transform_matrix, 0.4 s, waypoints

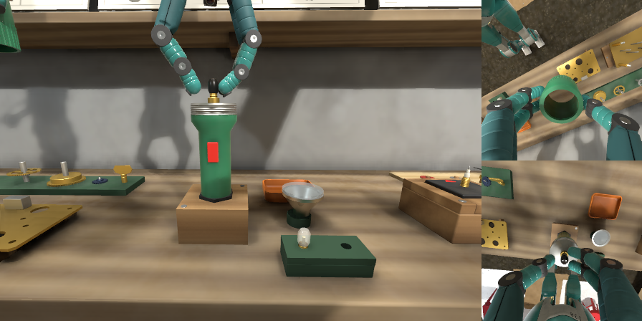R 445 35 183, 0 2 -100, 15 -99 -2, 19, tips 0 -19 146, 12 17 147, -12 17 147. L 402 239 248, 0 0 -100, 52 85 0, 51, tips 0 35 145, 12 -33 147, -12 -33 146. Base. Head 0 14. Camera 188 0 154, 97 0 -24, 0 -100 0
right matrix: 0.989 0.146 -0.003 0.445 0.146 -0.989 0.017 0.035 -0.001 -0.017 -1.000 0.183; gripper: 0.019; thumb: 0.000 -0.019 0.146; index: 0.012 0.017 0.147; middle: -0.012 0.017 0.147
left matrix: -0.852 0.523 -0.001 0.402 0.523 0.852 -0.001 0.239 0.000 -0.001 -1.000 0.248; gripper: 0.051; thumb: 0.000 0.035 0.145; index: 0.012 -0.033 0.147; middle: -0.012 -0.033 0.146
base: 0.000 0.000 0.000
head: -0.001 0.244

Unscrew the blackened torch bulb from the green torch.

right matrix: 0.989 0.150 -0.003 0.445 0.150 -0.989 0.017 0.035 0.000 -0.017 -1.000 0.182; gripper: 0.007; thumb: 0.000 -0.012 0.146; index: 0.012 0.011 0.147; middle: -0.012 0.011 0.147
left matrix: -0.848 0.531 -0.001 0.401 0.531 0.848 -0.001 0.239 0.000 -0.001 -1.000 0.248; gripper: 0.037; thumb: 0.000 0.012 0.140; index: 0.012 -0.016 0.143; middle: -0.012 -0.016 0.143
